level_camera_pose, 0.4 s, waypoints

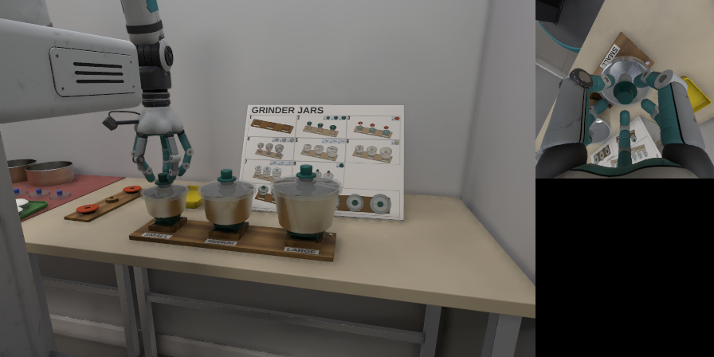R -243 198 764, 0 100 -1, 49 0 87, 56, tips 0 -37 147, 34 -11 146, 21 29 146, -21 29 146, -34 -11 146. Base. Camera 346, 0 27 96, 100 1 0
R439549441500600499549500587056t500500500i500500500m500500500r500500500l500500500 B500500500

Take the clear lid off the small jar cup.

R439555441500600500549500587058t500499500i501500500m501500500r499500500l499500500
